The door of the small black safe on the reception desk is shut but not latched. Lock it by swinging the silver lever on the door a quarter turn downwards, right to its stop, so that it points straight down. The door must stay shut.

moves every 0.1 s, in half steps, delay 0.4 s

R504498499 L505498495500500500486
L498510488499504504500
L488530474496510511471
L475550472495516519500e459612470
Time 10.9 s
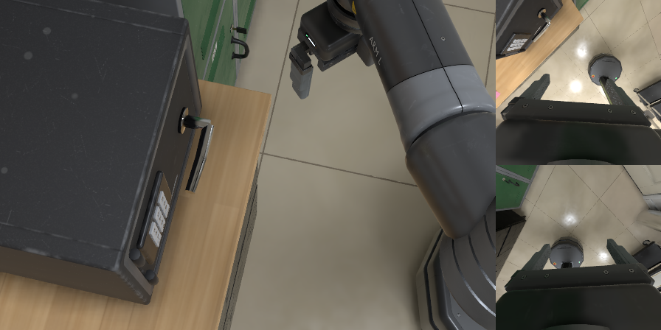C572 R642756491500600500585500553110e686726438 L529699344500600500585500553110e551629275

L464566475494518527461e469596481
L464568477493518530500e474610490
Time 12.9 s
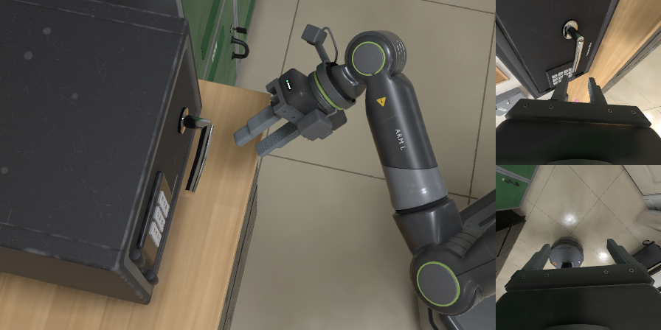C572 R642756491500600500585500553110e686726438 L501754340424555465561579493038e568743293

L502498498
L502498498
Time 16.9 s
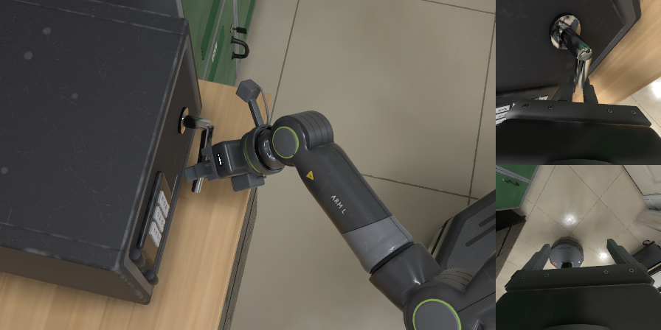C572 R643756491500600500585500553110e686725438 L480779338430572502568565535017e562733279

L506518538541502489500
L504516540541502489500
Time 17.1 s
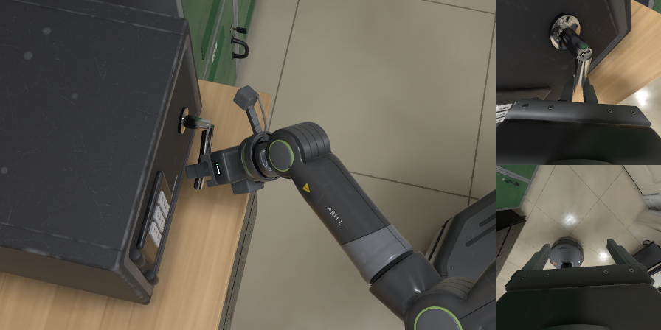C572 R643756491500600500585500553110e686725438 L481781340433573513570557544017e562732277

L505512542543502489500
L507510543543502489500
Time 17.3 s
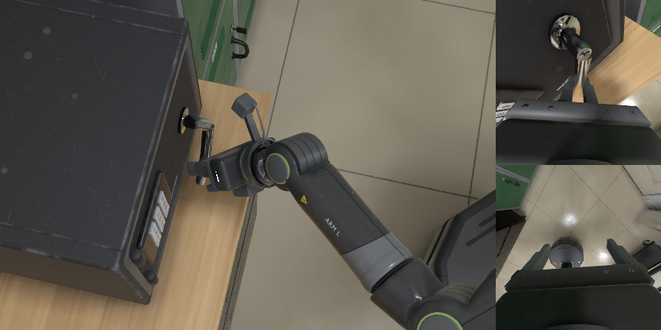C572 R643756491500600500585500553110e686725438 L482783342435572524572548551017e563731275

L507506543541502489500
L507504543539502492500
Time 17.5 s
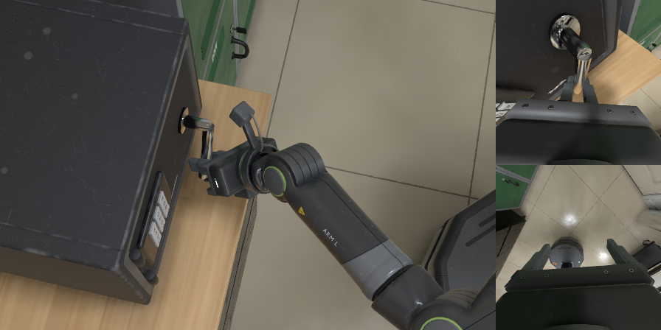C572 R643756491500600500585500553110e686725438 L482784345438570534573537557017e563730273

L505500542535502492500
L504498538529500493500
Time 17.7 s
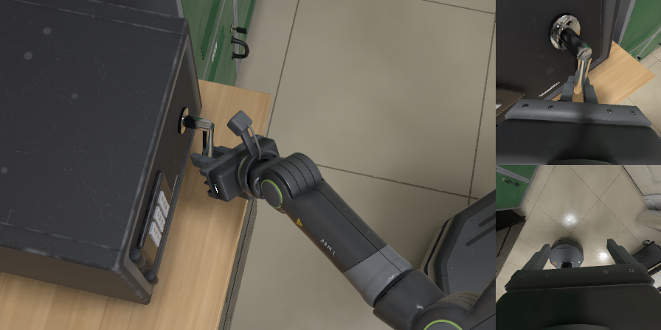C572 R643756491500600500585500553110e686725438 L483785348440567544575526561017e564730272

L504498536523500494500
L503496534517500495500
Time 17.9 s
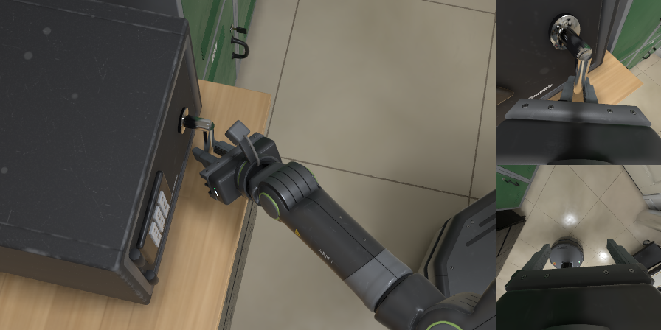C572 R642756491500600500585500553110e686725438 L483785351442562553575515564017e564731272

L503496530512502496500
L503496532512502496500
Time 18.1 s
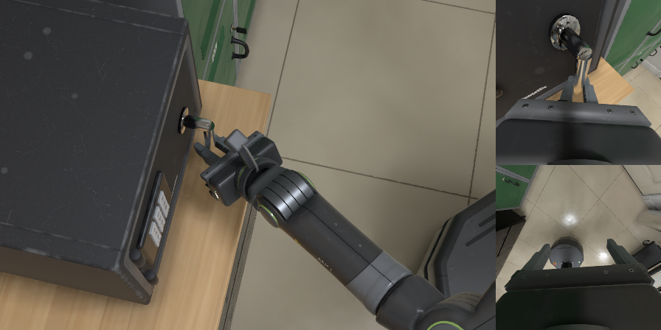C572 R643756491500600500585500553110e686725438 L484786353444557560576506565017e565732272

L503494534512502496500
R501502504 L503494532510502496500
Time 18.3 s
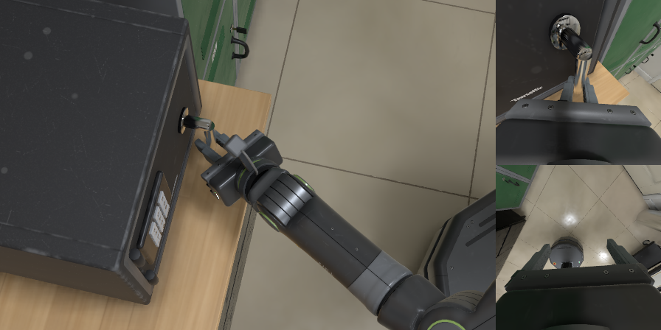C572 R643756491500600500585500553110e686725438 L484785354444554564575500566017e566733273

L503494534
hold
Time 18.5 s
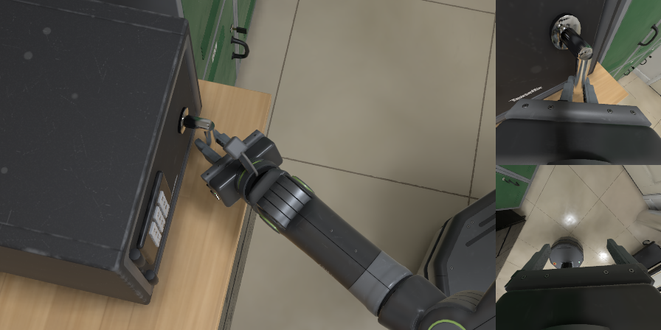C572 R643756491500600500585500553110e686725438 L484785354445553564576499566017e566733273

hold
L501496518504502499510
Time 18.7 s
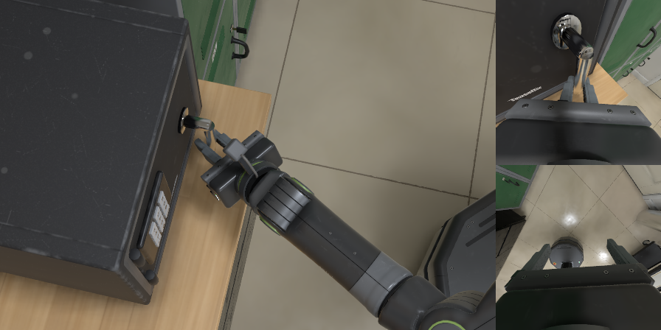C572 R643755491500600500585500553110e686725438 L484785354444552565575498566017e566733273

L498496502500500500514
L498498498500500500500
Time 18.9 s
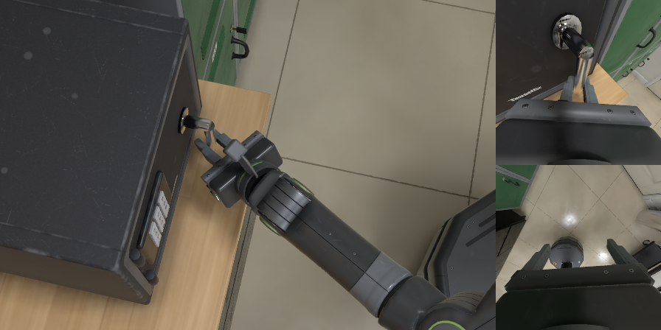C572 R643755491500600500585500553110e686725438 L484785354444551565575498566017e566733273

hold
R497496494
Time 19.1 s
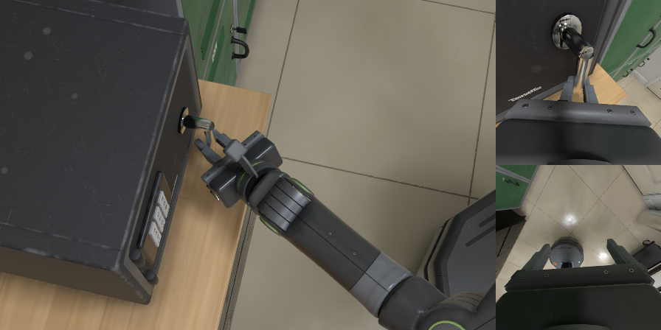C572 R643755491500600500585500553110e686725438 L484785354444551565575498566017e566733273

L498496500
R499498496
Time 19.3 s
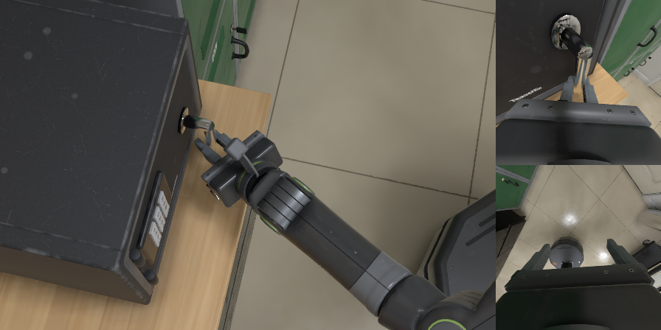C572 R643756492500600500585500553110e686725438 L484785354444552565576500565017e566733273

L498496498
hold
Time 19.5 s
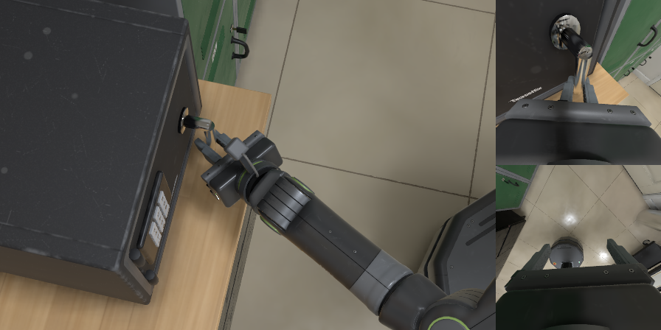C572 R643756492500600500585500553110e686725438 L484785354444552565576500565017e566732272

L508494499500500500511
L522482488500500500500
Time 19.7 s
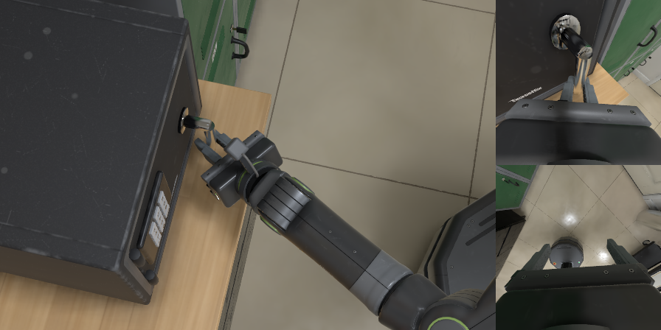C572 R643756492500600500585500553110e686725438 L484785354444551565576500565019e566732272

R508500501 L536470472500500500530
L552464455
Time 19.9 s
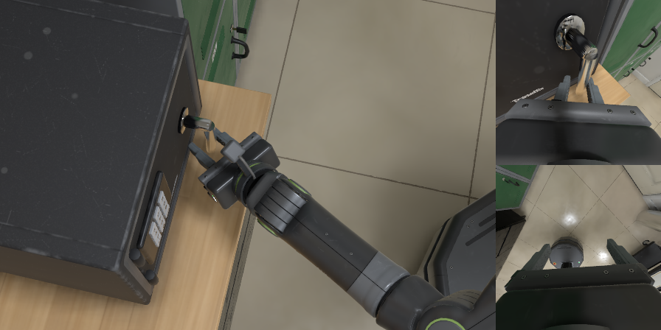C572 R642756491500600500585500553110e686725438 L483786354444551565575499566031e566732272

L566462447502500500540
L581468452502500500540
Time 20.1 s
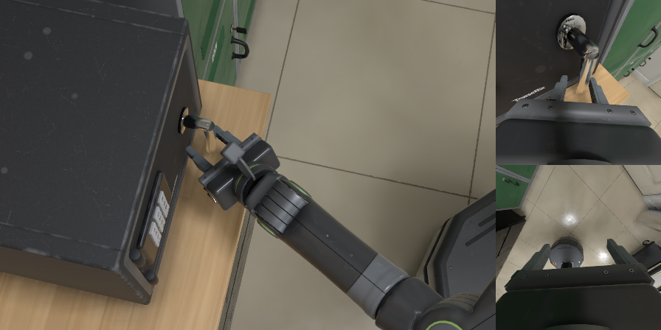C572 R642756491500600500585500553110e686726438 L484785353444552565575499566042e566732271

L591478463
L579486475
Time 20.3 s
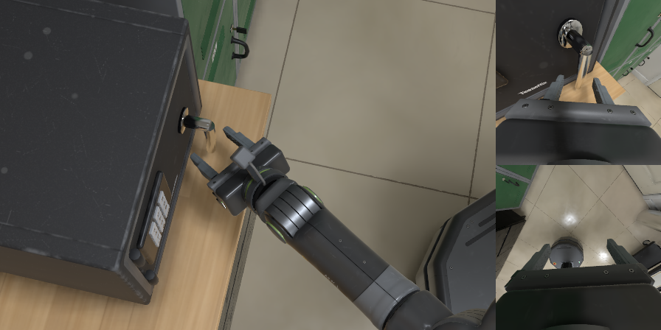C572 R643756492500600500585500553110e686726438 L488782349444552565575499566063e567729266

L558490483
L533494489
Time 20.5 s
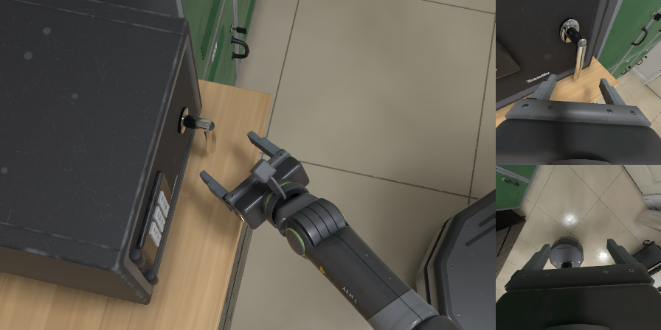C572 R642756491500600500585500553110e686726438 L496778343444552565575499566092e569723257

L513496494
R502498498
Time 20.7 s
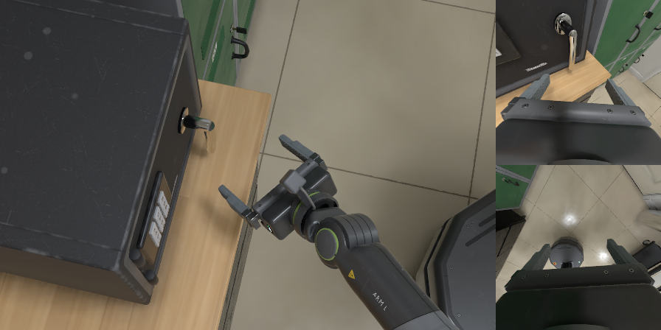C572 R642756491500600500585500553110e686725438 L505776340444552565575499566110e573719250

hold
hold
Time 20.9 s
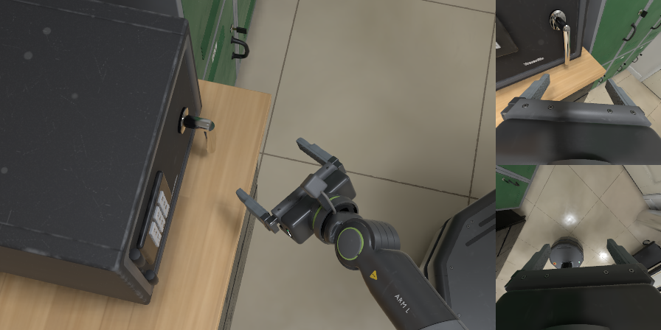C572 R643756491500600500585500553110e686725438 L510776338444551565575499566110e576717247

hold
hold
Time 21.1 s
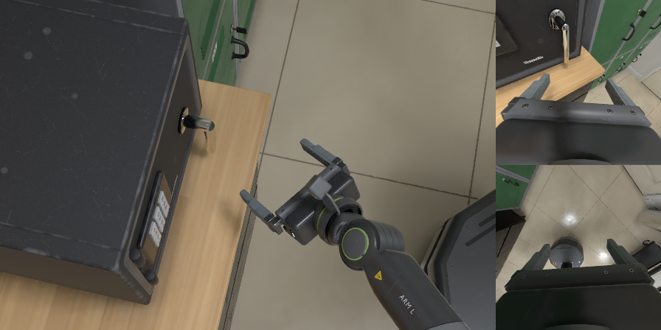C572 R642756491500600500585500553110e686725438 L511775338444551565575498566110e577717246

L504498497
hold
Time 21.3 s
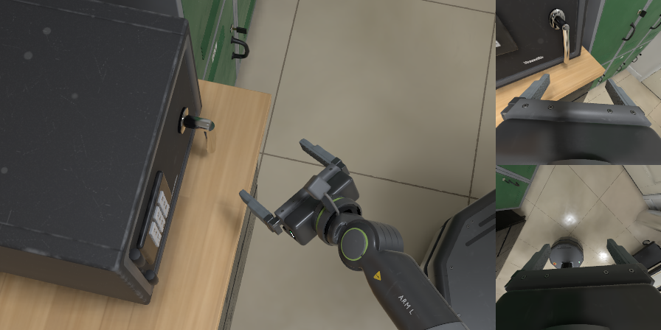C572 R642756491500600500585500553110e686725438 L511775338444551565575498566110e577717246

hold
L504496497
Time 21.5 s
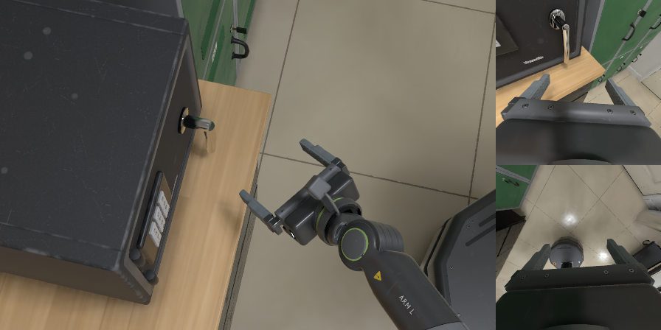C572 R642756491500600500585500553110e686725438 L511775338444551565575498566110e577716246

hold
hold
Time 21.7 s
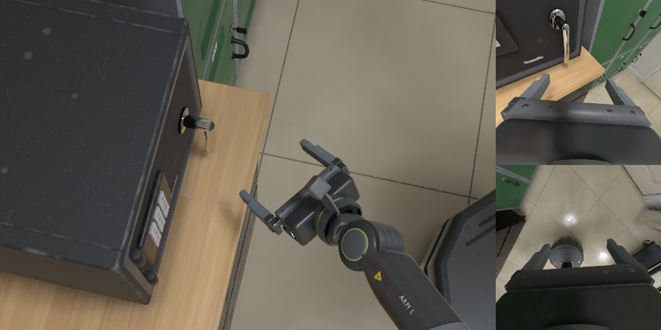C572 R642756491500600500585500553110e686725438 L511776338444551565575498566110e577717246

hold
hold
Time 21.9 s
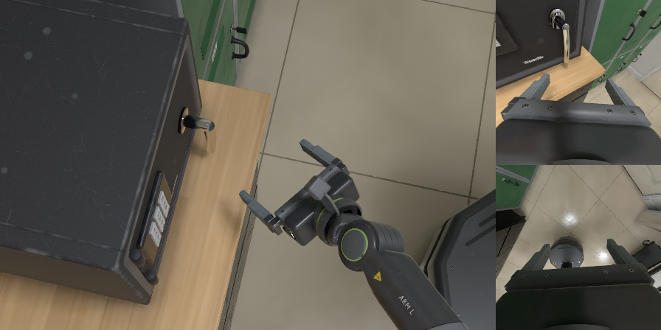C572 R642756491500600500585500553110e686725438 L511776338444551565575498566110e577717246

L504498497
hold
